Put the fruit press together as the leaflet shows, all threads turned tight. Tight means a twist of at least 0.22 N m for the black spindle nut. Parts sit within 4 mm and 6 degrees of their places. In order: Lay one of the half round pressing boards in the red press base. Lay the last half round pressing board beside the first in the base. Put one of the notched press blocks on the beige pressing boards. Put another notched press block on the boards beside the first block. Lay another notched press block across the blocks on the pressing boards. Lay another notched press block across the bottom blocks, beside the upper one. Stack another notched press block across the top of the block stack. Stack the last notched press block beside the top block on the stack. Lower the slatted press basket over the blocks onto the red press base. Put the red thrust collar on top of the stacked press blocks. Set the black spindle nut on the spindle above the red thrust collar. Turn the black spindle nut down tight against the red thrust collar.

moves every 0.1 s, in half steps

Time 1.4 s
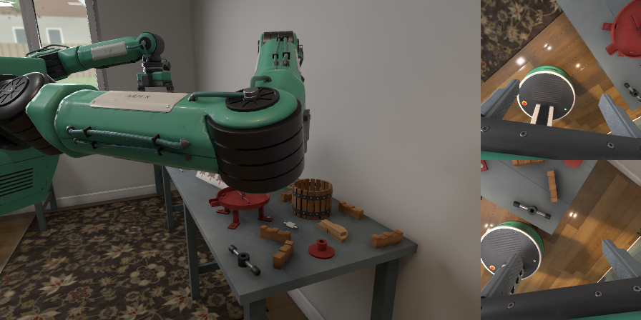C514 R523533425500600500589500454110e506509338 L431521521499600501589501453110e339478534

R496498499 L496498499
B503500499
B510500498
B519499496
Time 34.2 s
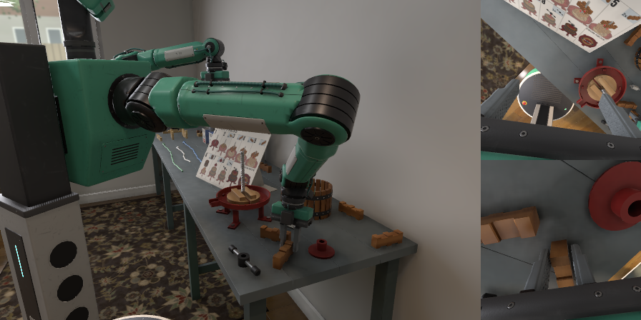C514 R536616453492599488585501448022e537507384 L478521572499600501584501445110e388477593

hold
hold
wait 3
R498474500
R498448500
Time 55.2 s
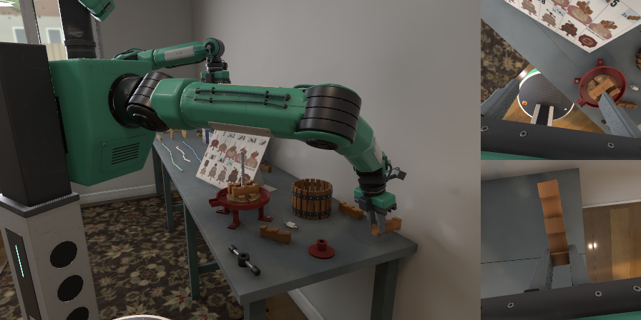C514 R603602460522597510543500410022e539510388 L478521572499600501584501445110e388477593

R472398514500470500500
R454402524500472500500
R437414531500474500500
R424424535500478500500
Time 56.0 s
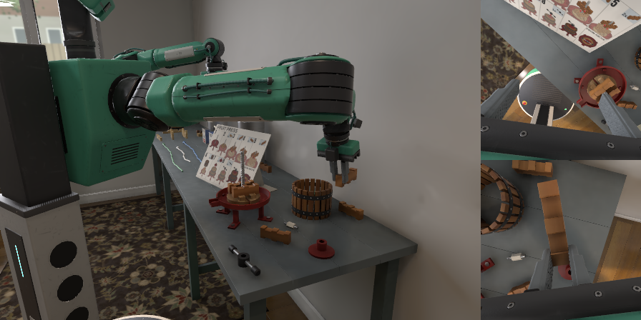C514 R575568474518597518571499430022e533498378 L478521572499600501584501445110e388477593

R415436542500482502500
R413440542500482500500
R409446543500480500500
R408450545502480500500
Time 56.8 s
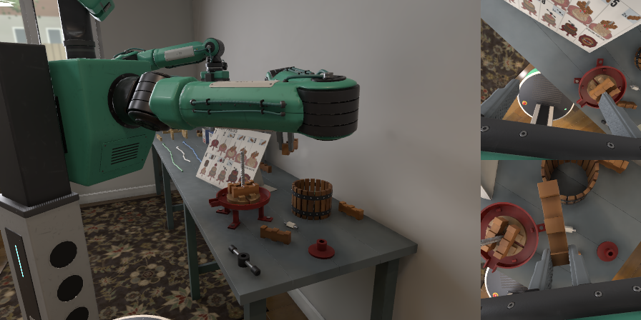C514 R539549492512597522588499453022e539506388 L478521572499600501584501445110e388477593

R400478548502480500500e535538576
R398482550502480500500e536536588
R398488550500480500500
R398494550500478500500
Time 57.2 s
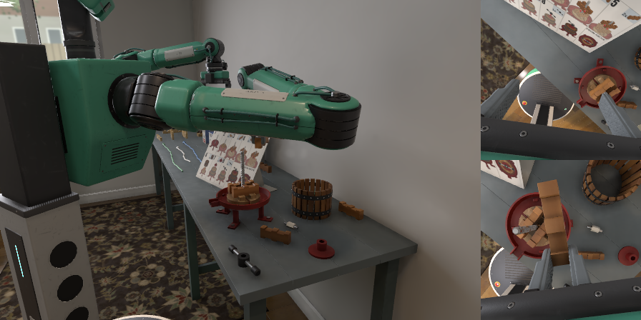C514 R518546503509597524594499466022e547514407 L478521572499600501584501445110e388477593

R398500548500480500500
R398504548500480502500
R398510548502480502500
R404514545502480500500
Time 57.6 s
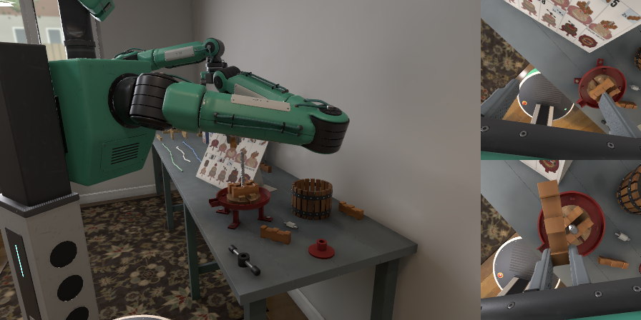C514 R494548515504597525598500483022e551523433 L478521572499600501584501445110e388477593

R416524536500478500500
R436534525500474500500
R471542506502470500500
R506548485502468500500
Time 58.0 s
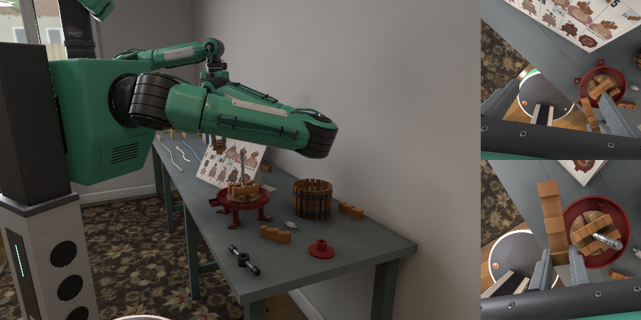C514 R484556519500597526600500503022e549530446 L478521572499600501584501445110e388477593

R537554467500468500500
R554558460500468500500
R559556458500468500500
R554548460500472500500
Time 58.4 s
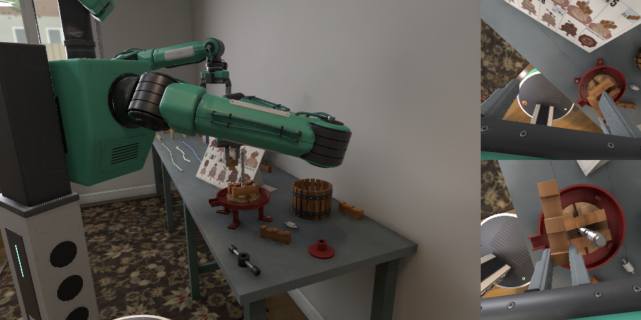C514 R495568510493597525596500527022e548529422 L478521571499600501584501445110e388477593

R541536470500478500500
R527522482500486500500
R511510492
R501502496500498498500
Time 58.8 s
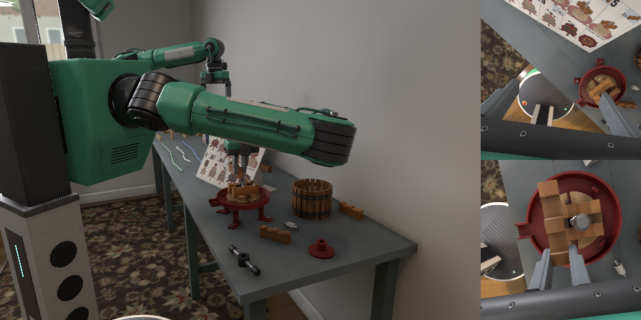C514 R501573507491597524594500535022e547525411 L478521572499600501584501445110e388477593

hold
hold
R504514501500498500500
R508532503498496500500
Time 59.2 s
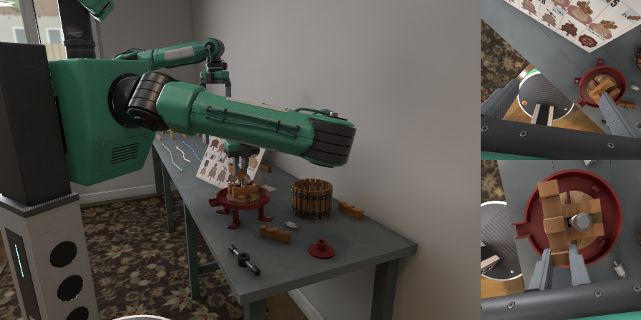C514 R501575507491597523593500536022e547525411 L478521572499600501584501445110e388477593

R508540501
R502536500500498498500
R500528500
R498520500e500504502
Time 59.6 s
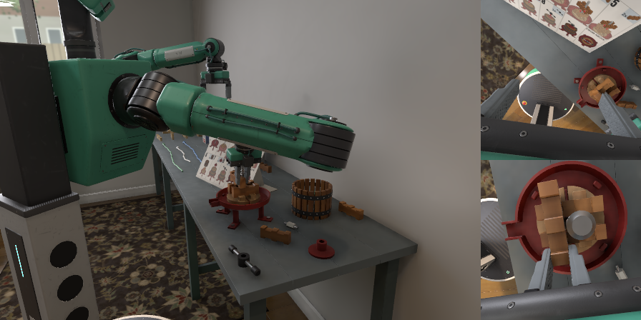C514 R503583507491597523593499538022e546528411 L478521572499600501584501445110e388477593

R496516499e502500502
R496514499
hold
R498502500
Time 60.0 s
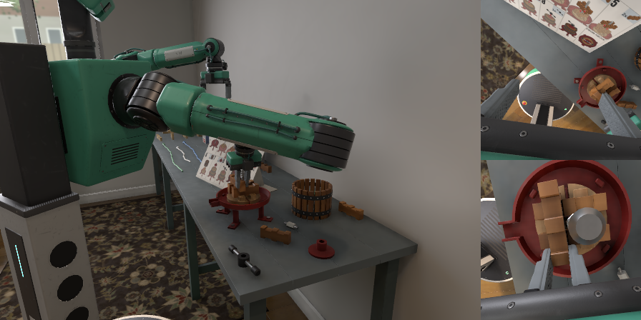C514 R502585507491597523593499538022e546528411 L478521572499600501584501445110e388477593

hold
hold
R498500500500500500510
R498500500500500500508
hold
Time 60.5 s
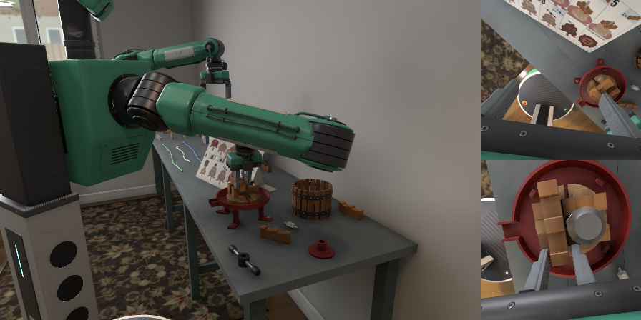C514 R503586507491597523593499538030e546528411 L478521572499600501584501445110e388477593

hold
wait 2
R498476498
R499454496
R499450494
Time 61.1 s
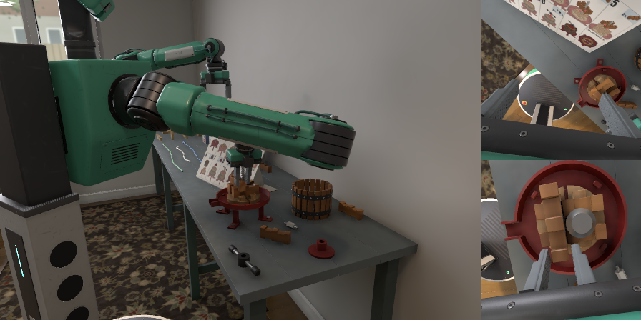C514 R503583507491597523593499538030e546526410 L478521572499600501584501445110e388477593

R501460494500498500500
R506476487500494500500
R512490475500490500500
R525500457500482500500
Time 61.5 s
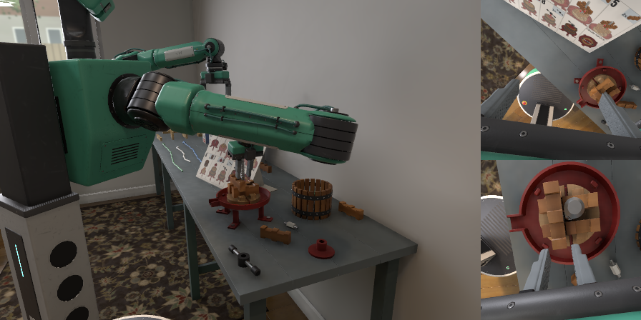C514 R504576504490597523591499541030e546522406 L478521572499600501584501445110e388477593

R535504442500474500500
R544512432500470500500
R549520428500466500500
R551528429500464500500
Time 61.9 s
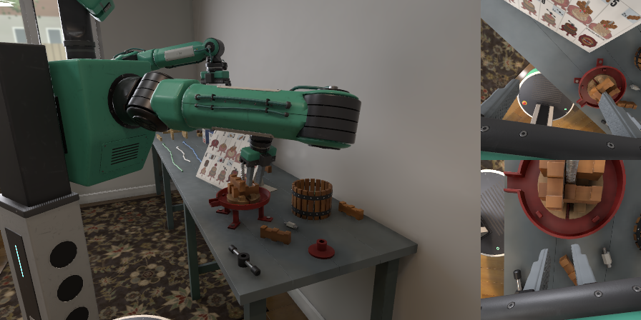C514 R514579490485597520580500560030e540510390 L478521571499600501584501445110e388477593

R552536433500464500500
R554546437500464500500
R555552441500464500500
R554556447500468500500
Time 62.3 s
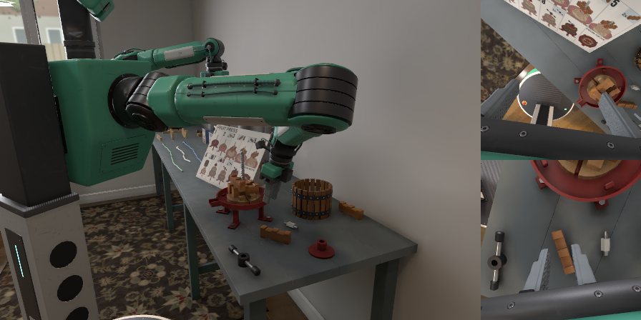C514 R526588477480597516561500579030e535501381 L478521572499600501584501445110e388477593

R551556453500476500500
R541546466500486500500
R531534478
R516516490
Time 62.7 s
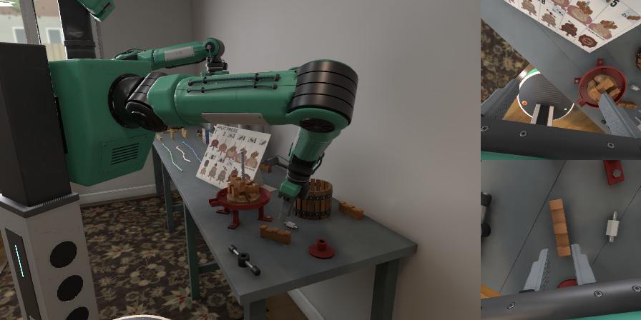C514 R535599469477596513552500586030e535501381 L478521572499600501584501445110e388477593

R503504496
hold
hold
hold
hold
